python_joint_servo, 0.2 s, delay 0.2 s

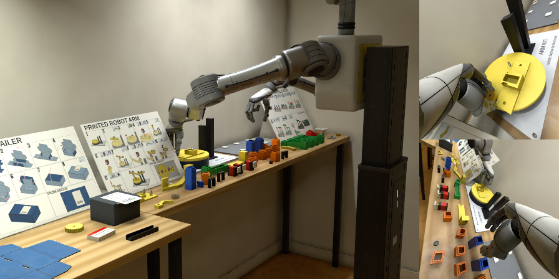R joints 30 51 -37 133 51 -74 20, 528 -157 192, 0 0 -100, 67 74 0, 43, tips 14 21 134, 26 80 135, 7 80 135, -11 43 71. L joints 54 57 -74 95 58 -35 23, 702 244 87, 0 1 -100, -80 59 0, 20, tips 16 -34 133, 26 -70 135, 6 -69 134, -11 -44 69. Torso joints 803. Base. Camera -758 2057 604, 57 -80 -20, -82 -58 0
right.servo_j([0.518, 0.884, -0.652, 2.329, 0.884, -1.298, 0.357])
right.gripper.move(0.043)
right.move_thumb(0.014, 0.021, 0.134)
right.move_index(0.026, 0.080, 0.135)
right.move_middle(0.007, 0.080, 0.135)
right.move_ring(-0.011, 0.043, 0.071)
left.servo_j([0.939, 0.994, -1.288, 1.654, 1.018, -0.619, 0.399])
left.gripper.move(0.020)
left.move_thumb(0.016, -0.034, 0.133)
left.move_index(0.026, -0.070, 0.135)
left.move_middle(0.006, -0.069, 0.134)
left.move_ring(-0.011, -0.044, 0.069)
torso.move(0.803)
base.move(0.000, 0.000, 0.000)

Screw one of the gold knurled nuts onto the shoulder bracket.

right.servo_j([0.516, 0.884, -0.652, 2.328, 0.884, -1.297, 0.355])
right.move_middle(0.007, 0.081, 0.135)
left.servo_j([0.788, 0.854, -1.109, 1.716, 0.477, -1.123, 1.248])
left.gripper.move(0.004)
left.move_thumb(0.016, -0.047, 0.130)
left.move_index(0.025, -0.062, 0.133)
left.move_middle(0.006, -0.063, 0.132)
left.move_ring(-0.011, -0.044, 0.064)
